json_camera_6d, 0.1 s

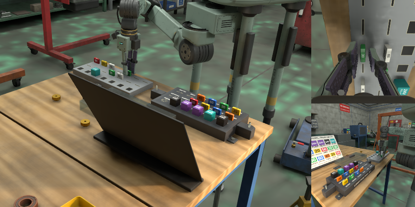R -111 -137 1490, -6 88 47, -63 33 -70, 21. Base. Camera 1487, 5 -88 -47
{"arm": {"position": [-0.111, -0.137, 1.490], "rotation": [0.772, 0.336, -0.539, -0.632, 0.330, -0.701], "gripper": 0.021}, "base": [0.000, 0.000, 0.000]}

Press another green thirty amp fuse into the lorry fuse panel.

{"arm": {"position": [-0.111, -0.135, 1.491], "rotation": [0.772, 0.336, -0.540, -0.633, 0.330, -0.700], "gripper": 0.021}, "base": [0.000, 0.000, 0.000]}
